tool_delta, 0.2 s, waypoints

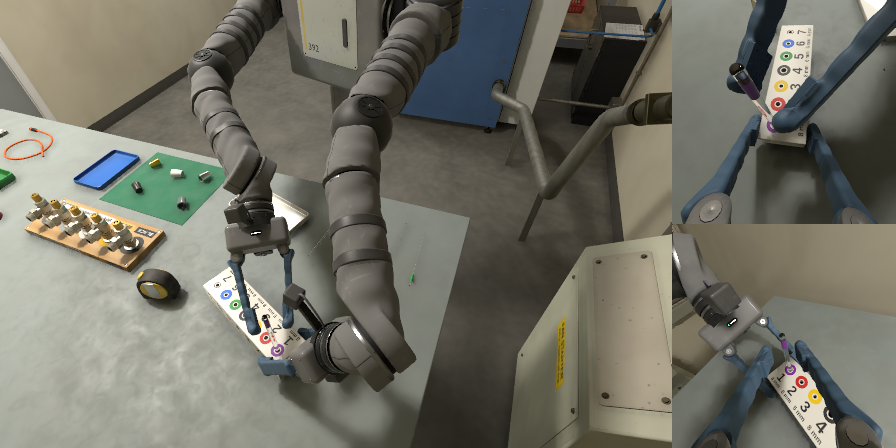R -137 518 296, 15 50 -85, -98 0 -18, 35. L -123 603 288, -57 75 35, 70 21 69, 69. Camera 642, -5 72 70, 100 7 0

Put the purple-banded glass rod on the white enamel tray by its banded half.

R501504501500500500465 L499501502500499500490
